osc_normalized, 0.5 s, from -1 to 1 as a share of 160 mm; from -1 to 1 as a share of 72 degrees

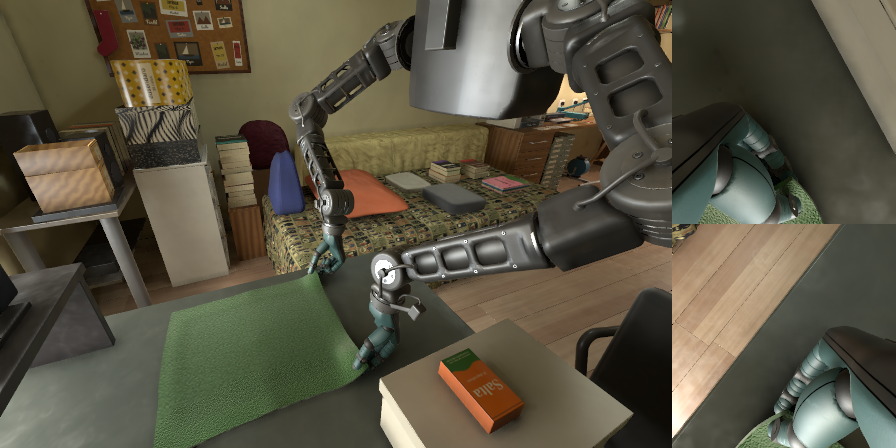R 394 -91 25, 75 2 -67, -67 6 -74, 0, tips 14 37 124, 16 57 125, 7 43 72, -10 41 64. L 427 241 29, 75 4 -66, 66 12 75, 6, tips 15 -36 124, 21 -58 125, 4 -58 125, -12 -58 121. Base. Camera 639 584 563, -38 -80 -47, -90 43 -2

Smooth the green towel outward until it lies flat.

[-0.001, -0.001, 0.005, 0.000, 0.000, 0.000, 0.89, 0.002, -0.012, -0.001, -0.001, 0.017, -0.001, 0.000, 0.000, 0.000, 0.000, -0.006, 0.003, -0.005, 0.001, 0.005, 0.000, 0.000, 0.000, 0.68, 0.001, 0.020, -0.002, 0.000, -0.028, 0.000, 0.000, -0.031, 0.000, 0.000, -0.026, 0.001, 0.000, 0.000, 0.000]
